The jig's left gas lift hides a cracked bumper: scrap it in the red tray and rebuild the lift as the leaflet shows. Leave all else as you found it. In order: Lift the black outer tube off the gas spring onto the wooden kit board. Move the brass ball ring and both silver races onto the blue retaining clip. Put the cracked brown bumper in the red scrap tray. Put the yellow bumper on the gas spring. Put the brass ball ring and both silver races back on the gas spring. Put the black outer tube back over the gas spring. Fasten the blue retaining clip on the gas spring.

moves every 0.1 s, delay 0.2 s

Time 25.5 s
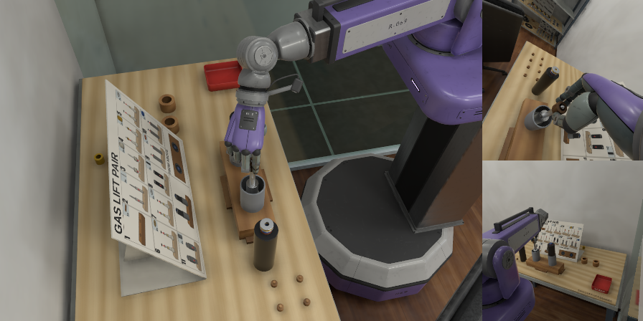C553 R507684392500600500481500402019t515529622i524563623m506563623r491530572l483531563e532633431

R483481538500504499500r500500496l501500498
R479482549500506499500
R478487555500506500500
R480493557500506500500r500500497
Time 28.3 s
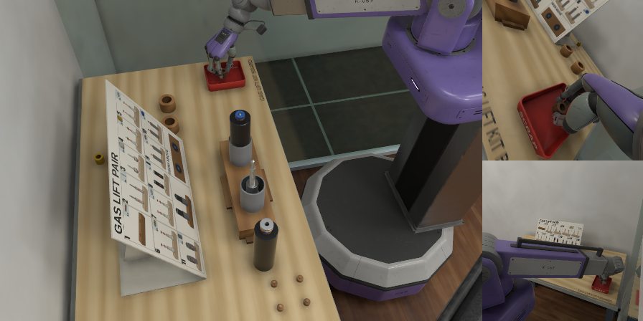C553 R487731516500600499425499434018t515530622i524563623m506563623r492529566l483531559e526672526

Rr500501500l500500502
Rt501506498i499497499m500496498l500500503
Rt501507498
Rt500504499i500498500m500498499l501500500
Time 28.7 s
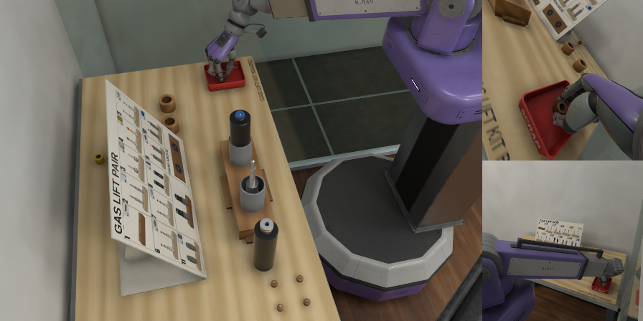C553 R487732516500600500425500434018t515530622i524563623m506563623r492529567l483531559e526673526

Rt499500500i501500500m500500501l500500499
Rt500499500i500501500m500501500
Rt500499500i500501500m500501500
Rt500499500i500502500m500501500
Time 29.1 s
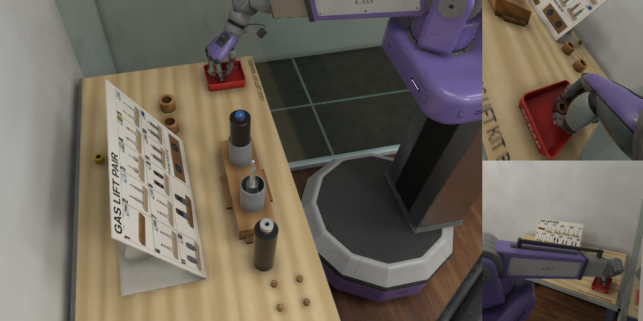C553 R487732516500600500425500434019t515529622i524563623m506563623r492530567l483531560e526673526

R500499500t500499500i500502500m500502500
R500495500t500495500i500505500m500505500r500500501
R500487500t500492500i500509500m500509500r500500505l501500504
R497476494500499500500t500494500m500508500r499501507l500500504
R490466485500497500500r499501507l500500506
